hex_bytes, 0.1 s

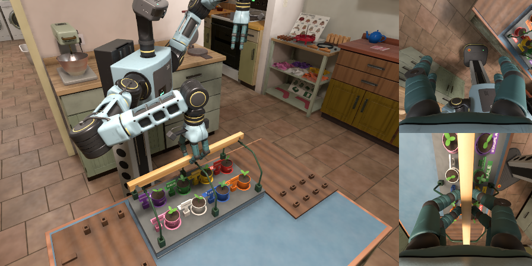R -14 514 616, -1 100 0, -60 -1 80, 12, tips 18 -13 130, 19 16 131, -19 16 131, -19 -13 131. L 181 289 1138, 0 100 0, -28 0 -96, 112, tips 19 66 131, 19 -66 131, -19 -66 131, -19 66 131. Base. Camera 753, 0 57 82, 100 -1 0

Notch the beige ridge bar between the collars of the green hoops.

7F3807819800800800FFF8008008008008008008008008008008008008007FC800800800800000800800800800800800800800800800800800800800800
